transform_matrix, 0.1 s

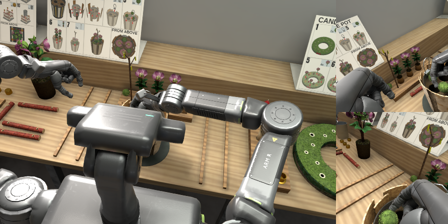R 448 110 1053, -24 44 -87, 87 49 1, 16, tips 15 26 125, 15 69 126, 6 45 63, -10 43 56, -22 41 51. L 419 289 1177, 4 -39 -92, -95 28 -16, 22, tips 15 -21 124, 15 -73 126, 6 -43 74, -10 -40 66, -21 -39 60. Base. Camera -194 -88 1796, 68 8 -73, 17 -98 6
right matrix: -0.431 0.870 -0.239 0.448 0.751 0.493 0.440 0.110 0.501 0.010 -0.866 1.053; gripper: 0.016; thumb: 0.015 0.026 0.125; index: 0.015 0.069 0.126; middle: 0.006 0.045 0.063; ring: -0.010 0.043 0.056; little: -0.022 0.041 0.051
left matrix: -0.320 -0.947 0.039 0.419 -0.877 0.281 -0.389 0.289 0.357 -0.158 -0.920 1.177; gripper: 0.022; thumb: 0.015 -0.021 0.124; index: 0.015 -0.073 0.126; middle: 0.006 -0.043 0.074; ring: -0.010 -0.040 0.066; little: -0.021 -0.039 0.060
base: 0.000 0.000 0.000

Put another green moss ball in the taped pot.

right matrix: -0.431 0.871 -0.237 0.448 0.751 0.492 0.440 0.111 0.500 0.011 -0.866 1.046; gripper: 0.001; thumb: 0.015 0.036 0.123; index: 0.016 0.059 0.124; middle: 0.006 0.044 0.063; little: -0.021 0.041 0.051
left matrix: -0.319 -0.947 0.038 0.419 -0.877 0.280 -0.389 0.289 0.358 -0.158 -0.920 1.177; gripper: 0.021; thumb: 0.015 -0.022 0.124; index: 0.015 -0.072 0.126; middle: 0.006 -0.043 0.075
